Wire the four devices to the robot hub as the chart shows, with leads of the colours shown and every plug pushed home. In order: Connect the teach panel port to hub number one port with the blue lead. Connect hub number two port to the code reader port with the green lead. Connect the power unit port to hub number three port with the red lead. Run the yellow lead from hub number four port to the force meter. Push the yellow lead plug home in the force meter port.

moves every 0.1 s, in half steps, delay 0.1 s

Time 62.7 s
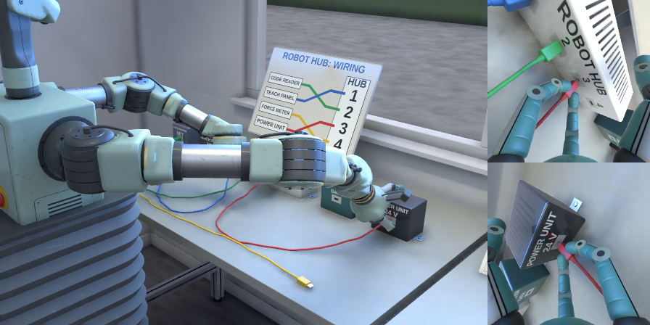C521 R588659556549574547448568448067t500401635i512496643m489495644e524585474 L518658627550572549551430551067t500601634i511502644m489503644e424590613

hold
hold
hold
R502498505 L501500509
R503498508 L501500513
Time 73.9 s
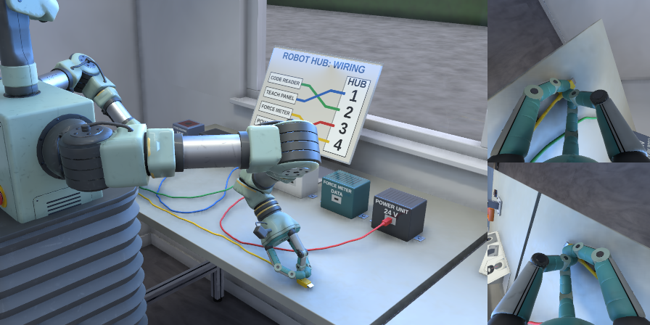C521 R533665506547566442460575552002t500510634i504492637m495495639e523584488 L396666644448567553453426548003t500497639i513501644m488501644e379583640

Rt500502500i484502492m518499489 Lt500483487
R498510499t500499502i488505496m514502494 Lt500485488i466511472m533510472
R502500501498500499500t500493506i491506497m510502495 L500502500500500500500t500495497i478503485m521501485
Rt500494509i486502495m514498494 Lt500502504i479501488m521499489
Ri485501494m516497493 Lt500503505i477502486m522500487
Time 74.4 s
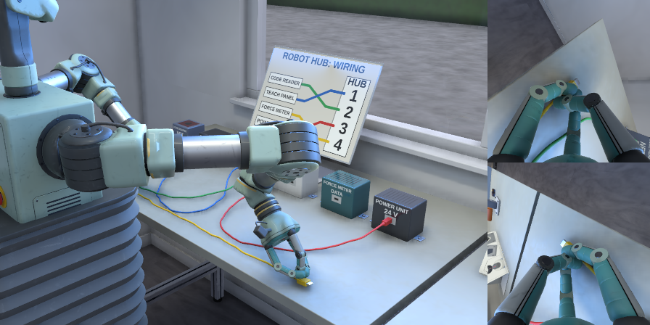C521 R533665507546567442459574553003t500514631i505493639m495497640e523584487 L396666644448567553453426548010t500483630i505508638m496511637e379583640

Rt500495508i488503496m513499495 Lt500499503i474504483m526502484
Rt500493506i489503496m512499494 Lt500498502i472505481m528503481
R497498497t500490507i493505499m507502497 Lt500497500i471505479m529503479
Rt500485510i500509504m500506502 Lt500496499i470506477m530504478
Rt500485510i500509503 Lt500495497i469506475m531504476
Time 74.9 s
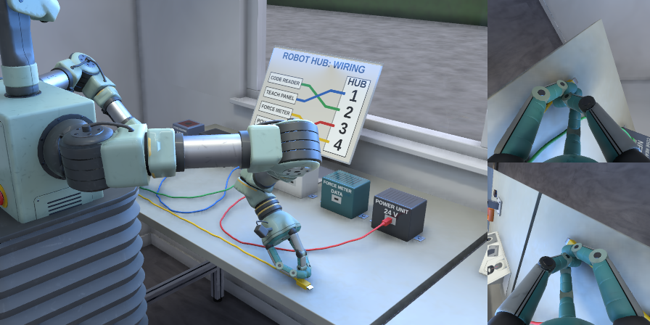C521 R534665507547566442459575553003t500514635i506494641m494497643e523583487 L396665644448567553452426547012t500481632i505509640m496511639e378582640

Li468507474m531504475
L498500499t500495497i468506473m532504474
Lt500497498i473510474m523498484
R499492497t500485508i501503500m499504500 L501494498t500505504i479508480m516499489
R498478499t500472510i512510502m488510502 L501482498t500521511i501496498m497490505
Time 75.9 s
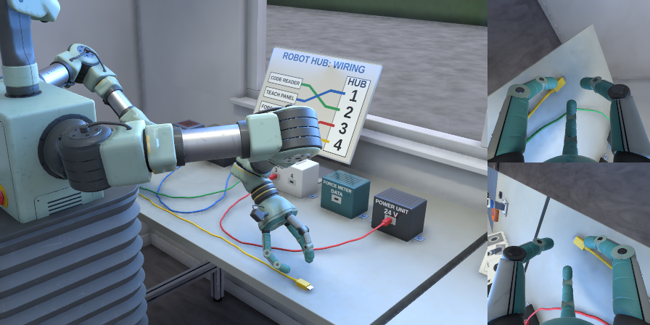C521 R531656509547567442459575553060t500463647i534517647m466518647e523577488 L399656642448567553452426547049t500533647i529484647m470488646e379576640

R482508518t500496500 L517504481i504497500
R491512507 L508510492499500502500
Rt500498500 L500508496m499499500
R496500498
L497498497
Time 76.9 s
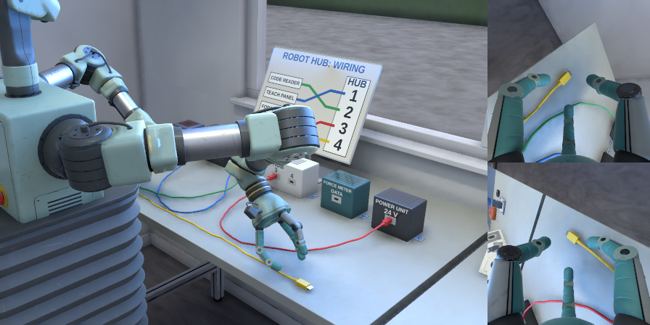C521 R528657512546567442458574552060t500463647i533519647m467519647e522578492 L401657639448567553453426548059t500537647i533481647m468481647e384576638

R513534462500486500500t500505499i495497499m505497499 L471534523t500497499i496502499m504503499
R513538462500486500500t500515494i482489492m518490492 L474538522t500486495i482510493m518510493
R512534470500490500500t500505498i495497498m505497498 L480534516t500498500i497502499m503502499
R508524482t500514495i484490493m516491493 L487524510t500486496i483510493m517510493
R504516491t500494503i505503504m494504504 L493516506t500504502i505497503m494497503
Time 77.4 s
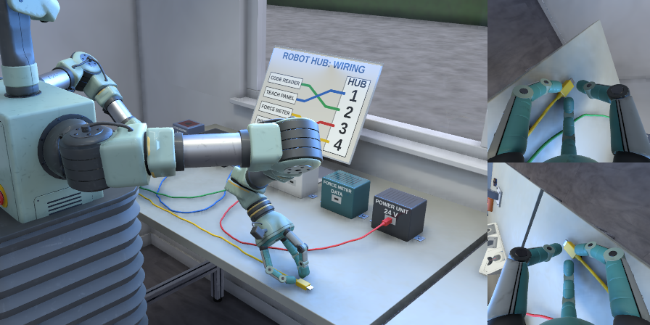C521 R531664505551567446453574548023t500479643i516510643m483509643e523582486 L397664643448566554453425547026t500522644i518490643m483490643e380581640

Rt500494503i507504504 Lt500504502
R499502497i509507505m491506505 L496502500t500507503i508494504m491494504
R499500497500498500500i508506503m492506503 Li508494504m493495503
Ri508507503m492506503 Li508494504m493494503
Ri508507503m492507503 Li508493504m493494503
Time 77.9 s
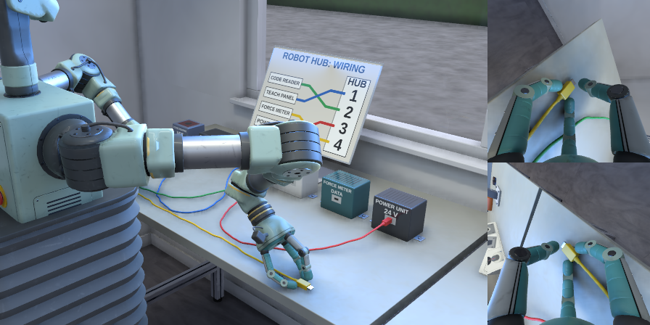C521 R532666504552567447453574548030t500474646i519509645m480509645e523583485 L396666644449567554453425547030t500526646i519491645m480490645e379583640

Rt500504500i501503503m499503503 Lt500496500i501497503m500497502
Rt500505500i498501502m502502502 Lt500495500i498499501m502499501
Rt500505500i497501501m503501501 Lt500495500i497500501m503500501
Rt500505500i495500500m505500500 Lt500495500i495500500m504500500
Rt500505500i495500500m505500500 Lt500495500i495500501m504500501
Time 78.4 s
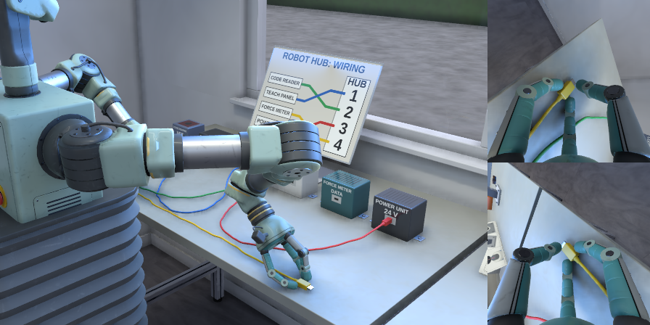C521 R532666505552567447453574548025t500479647i518508646m481508646e523583485 L396666644449567554453425547025t500521647i518492646m481492646e379583640

Rt500505500i495500500 L498500499t500495500i496500501m504500501
Rt500505500i496500501m504501501 Lt500495500i495500501m504500501
Rt500505500i500502501m500503501 Lt500495500i497499500m505500500
Rt500505500i500503500 Lt500495500i499498500m501498500
Rt500505500 Lt500495500
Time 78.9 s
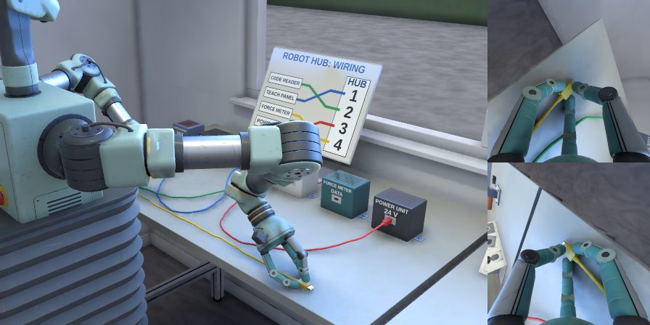C521 R532666505552567447453574547015t500487647i515506647m484506647e523584485 L396666644449567554453425547015t500513647i514494647m484494647e379583640

Rt500505500 Lt500495500
Rt500505500 Lt500495500
Rt500505500 Lt500495500i499498500
Rt500505497i492498497m508498497 Lt500495497i491503496m509502496
Rt500517489i477489486m523489486 Lt500484489i476512485m524511485
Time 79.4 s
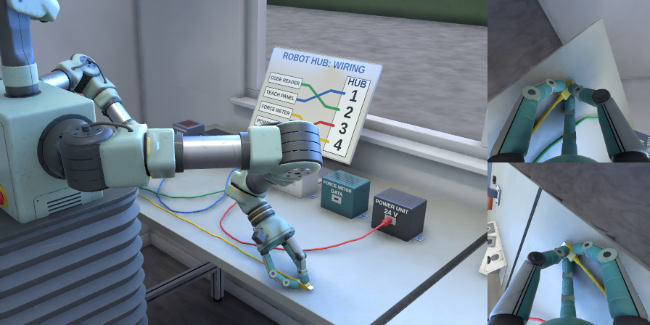C521 R532666504552567447453574547011t500493647i515507646m484507646e523584485 L396666644448566554453425547011t500507647i514494647m484493647e379583640

Rt500526479i466482471m535482471 Lt500474480i464518470m536518471
Rt500527478i464481467m537481467 Lt500474479i462519465m538520466
Rt500525480i464482468 Lt500476481
Rt500522483m537484468 Lt500478483m537517467
Rt500519485i466487471m535487471 Lt500480484i464516467m536513469
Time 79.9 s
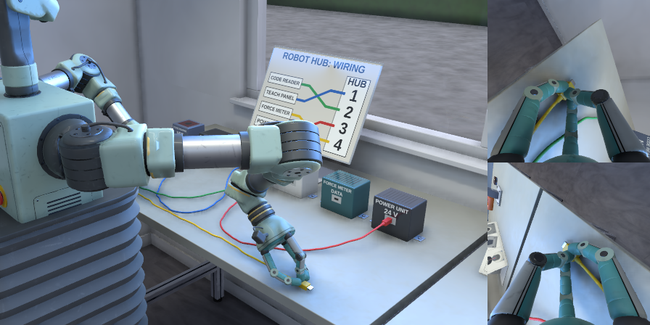C521 R532666504553566447453575547003t500503640i512499644m487499644e523583485 L396666644448566554453425547003t500497639i512501644m487502644e379583640

Lt500483487i464513468m535511470
Lt500485488i465511470m533509473
Rt500515488i468490473m533490472 Lt500495497i477503484m521501486
Rt500505497i479498486m521498485 Lt500499500i481499489m518498491
Rt500502500i483502491m517502491 Lt500502502i485497493m514495495
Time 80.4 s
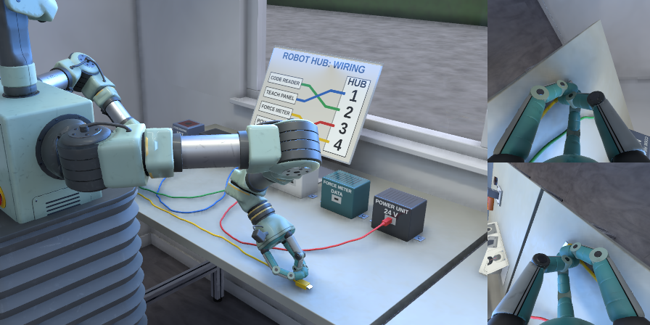C521 R532665504553567447453575548004t500510634i505491637m495491638e523583485 L396665644448566554453425547005t500490635i505509638m495510637e379582640

R500500500500500500500t500499502i487504495m513504495 L500500500500500500500t500507506i488496495m511494496
Rt500494507i487503495m512503495 Lt500506509i485499495m513498496
Rt500495508i484499493m516499493 Li484501494m515499495
R499498497t500497507i484499493m516499493 Lt500506509i488499496m511498497
Rt500496506i483498491m517498491 Lt500510509i494496498m506495499
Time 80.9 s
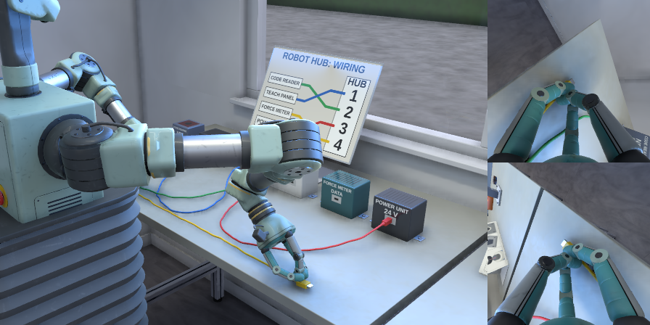C521 R532665505552567447453574548003t500514633i505495641m494496642e523583485 L396665644448567554453425547003t500486634i505505643m494505642e379582640

Rt500497504i482497489m518497489 Lt500512509i497495499m502493500
Rt500497503i481496488m518496488 L497502501
Rt500498502i481496487m519496487 L497502501t500511508i496496499m503495500
Ri481495486m519495486
Rt500499502i480495485m520495485
R500498496t500497504i483493486m517493486 L497498501t500511508i497499499m503498499
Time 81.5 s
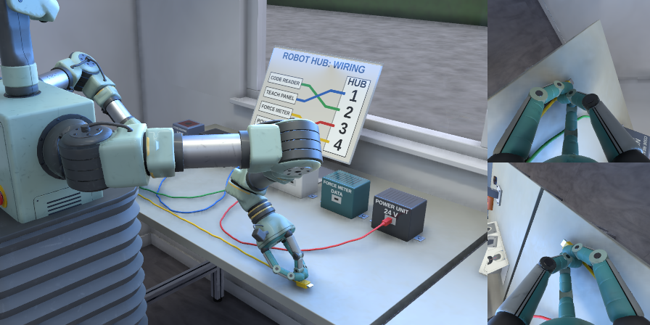C521 R532665505552567447453574548004t500515634i505495642m495495642e523583485 L396665644448567554453425547002t500488637i507503644m492502644e379582640

R499486497t500487507i496500495m504500495 L497488501t500521510i506493501m494493501
R496470498t500465513i520514504m480514504 L499472497t500538511i521485503m480485503
R489448506t500448512i535523506m465523506 L508448486t500546509i529479502m472481502
R479436515500498500500t500451511i534523506m466523506 L517436475500500500500t500535504i522480501m478482501
R469452524t500470503i520518502m480518502 L523454466t500524500
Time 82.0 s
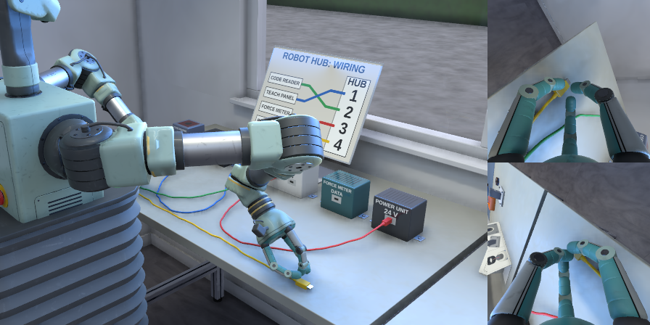C521 R532661505552567447453574548019t500488645i520503644m480503644e523579484 L396661644448566554453425547031t500520647i523492647m477490646e379579640

R467478527t500488500i507510500m494510500 L525482467497500501500t500509499m495494500
R474502520497498501500t500497499i500505500 L517504475t500505499m499498500
R486510512t500499499m501502500 L512512488
R495508502t500500499i498501500m501500500
Rm501500500 L499504497
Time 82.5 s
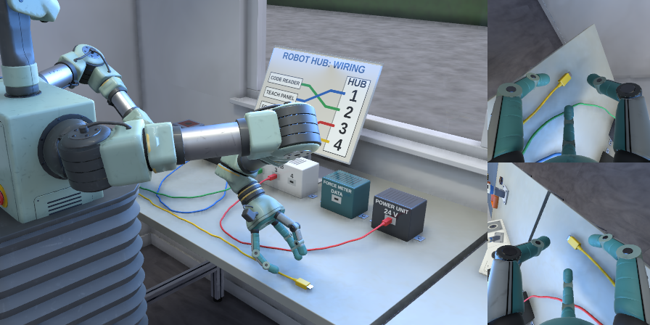C521 R526656510553567448452575546070t500459647i539520647m462521647e522576490 L401656638448567553453426548067t500541647i536479647m464479646e384576638

Rm502500500
Ri499500500
R498498499
R501500498t500505500i496498500m504498500 L497500501t500494500i496502500m504502500
R505506493t500512500i489494500m511494500 L492506508t500487500i490506500m510506500
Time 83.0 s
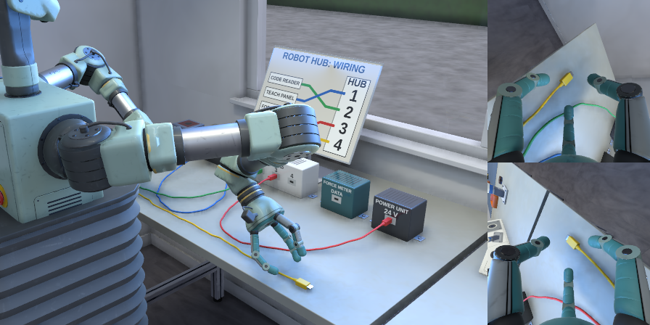C521 R526657510553567448452575546068t500458647i537521647m463521647e522577490 L401657638448567553453426548067t500541647i536479647m464479646e384577638

R512516488501498498500t500512500 L485514515t500487499i490506500m510506500
R517528479501496498500t500511500i489494500m511494500 L477524523500502500500t500494499i490506500m510506500
R521536476501494498500t500505499i494497498m506496498 L474532526t500495500i496502500m504502500
R520536478t500516494i480489491m520489491 L475534524t500499500m501500500
R516530483502496501500t500503499i495498499m505497499 L480532518t500490497i489506496m510506496
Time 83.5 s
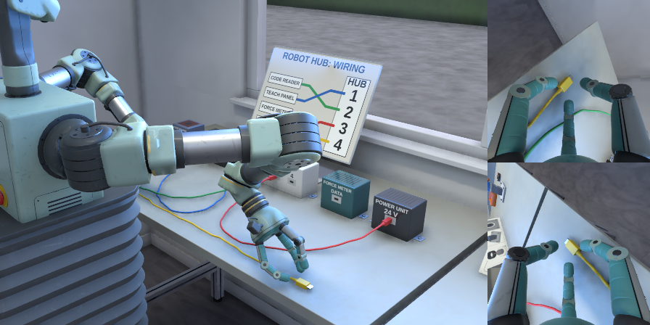C521 R530662507555566449452575545038t500473646i524514646m476513646e523580487 L398662642448567554454426548041t500528647i525486647m476486647e381579640

R509522489t500512496i485492494m515492494 L486524512t500499500i499501500m501501500
R505514493t500493504i508504505m492505505 L493516506t500491497i489507495m512507495
Rt500494503i508505504m491506504 Lt500503502i503498502m497498502
Ri511507505m489508505 Lt500503501i503496502m496497502
Ri509508504m490508504 Li507494504m493495504
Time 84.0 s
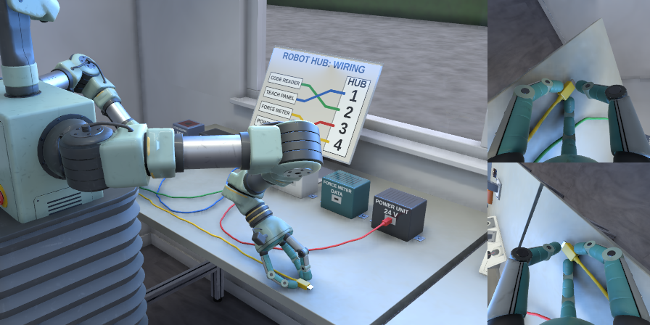C521 R532666505555567450451574545027t500476646i518508644m482509645e523583485 L396666644448567554454426548025t500522645i517491644m483491644e379583640

Ri509508504m491508504 Li508494504m493494504
Ri508509503m491509503 Li508493503m493493503
Rt500506500i500503502m501503502 L498502499t500495500i500498502m501498502
Ri497501501m503501501 Li498499501m503499501
Rm504500501 Li497500501m503500501
Rt500506500i495500501m505500501 Lt500495500i496500500m504500500
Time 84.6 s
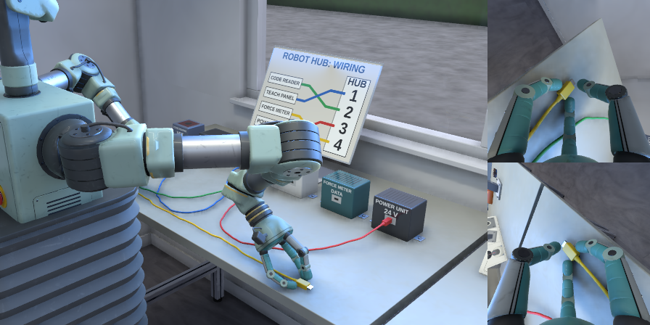C521 R532666505555567450451574546030t500477647i521509646m479509646e523583485 L396666644449567554453426548029t500524646i520491646m481491646e379583640

Rt500505500i495500501m505500501 Lt500496500i496500500m504500500
Rt500505500i495500501m505500501 Lt500496500i496500501m504500501
Rt500506500i494500500m506500500 Lt500495500i496500501m504500501
Rt500505500i498502500m502502500 Li500497500m500497500
Rt500505500 Lt500495500i501497500
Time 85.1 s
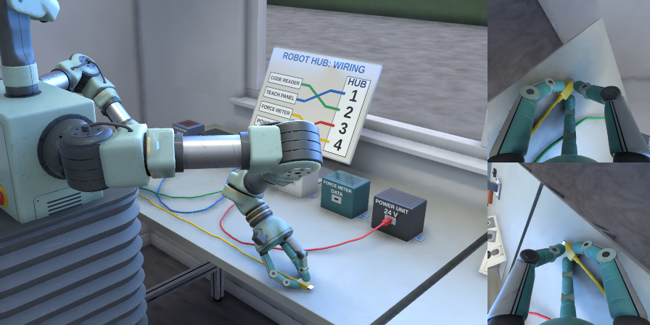C521 R532666505555567450451574545015t500486647i515506647m485506647e523583485 L396666644449567554454426548017t500516646i515494647m485494647e378583640

Rt500506499 Lt500495500
Rt500506500 Lt500495500
Rt500505500 Lt500495500
Rt500511493i482493490m518492490 Lt500495500m499497501
Rt500522483i468484476m532484476 Lt500495500
